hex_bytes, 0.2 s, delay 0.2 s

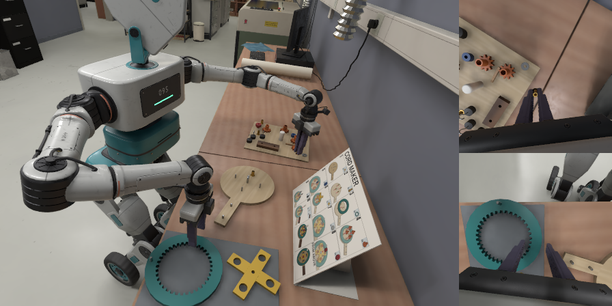R -48 675 493, -1 100 0, 30 0 95, 56. L 370 660 961, 1 100 0, 42 0 -91, 11. Base. Camera 730, 5 59 81, 100 -8 0

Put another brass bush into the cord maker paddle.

8008008008008008008F65F78D27C4800800800FF9800800800
